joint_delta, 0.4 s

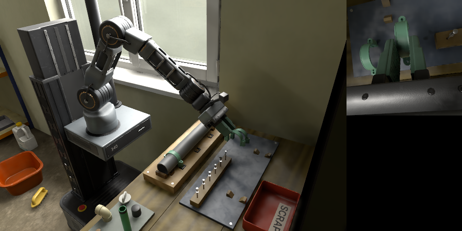R joints -16 25 108 -107 12 -63, 629 124 88, 78 2 -62, 2 -100 0, 17. Torso joints 344. Base. Camera 961 -568 612, -55 66 -51, 79 61 -7

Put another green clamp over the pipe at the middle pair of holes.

R532350656422489532494 B500500500
